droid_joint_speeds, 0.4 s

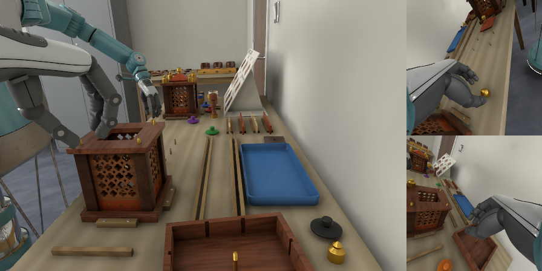R joints 52 76 -52 124 92 -39 2, 421 -208 1058, 3 36 -93, 74 62 26, 16, tips 15 31 125, 24 63 125, 6 63 126. L joints 99 102 -131 86 141 -45 -95, 281 543 877, 0 -1 -100, -71 71 -1, 43, tips 16 -18 125, 24 -76 126, 6 -77 125. Torso joints 361. Base. Camera 590 -494 1153, -9 94 -34, 100 8 -5

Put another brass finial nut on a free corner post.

[0.00, 0.01, 0.00, 0.01, 0.00, 0.01, 0.00, 0.83, 0.000, 0.000, 0.000, 0.000, 0.000, 0.000, 0.000, 0.000, 0.000, 0.09, -0.24, -0.47, -0.18, 0.54, 0.18, -0.48, 0.66, -0.001, -0.007, -0.001, -0.001, 0.010, -0.001, 0.000, 0.006, 0.000, 0.000, 0.000, 0.000, 0.000]
